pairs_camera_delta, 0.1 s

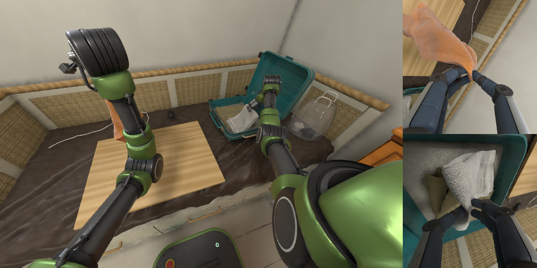R 338 -170 921, -42 49 76, -86 6 -51, 5, tips 0 -13 145, 12 10 146, -12 8 148. L -313 -204 447, -37 2 93, -58 -79 -21, 0, tips 0 9 146, 12 -7 147, -12 -5 147. Base. Head -18 46. Camera 722, 0 -69 -72

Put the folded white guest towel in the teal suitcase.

R: position x=+17 y=+14 z=+22 rotation rx=+0.5 ry=+1.4 rz=-0.7 grip=-5 thumb thumb_x=+0 thumb_y=+28 thumb_z=-16 index index_x=+0 index_y=-22 index_z=-11 middle middle_x=+0 middle_y=-26 middle_z=-14 | L: position x=+0 y=+0 z=+0 rotation rx=+0.0 ry=+0.0 rz=+0.0 thumb thumb_x=+0 thumb_y=-32 thumb_z=-20 index index_x=+0 index_y=+25 index_z=-14 middle middle_x=+0 middle_y=+23 middle_z=-13 | base forward=+0 left=+0 turn_left=+0.0
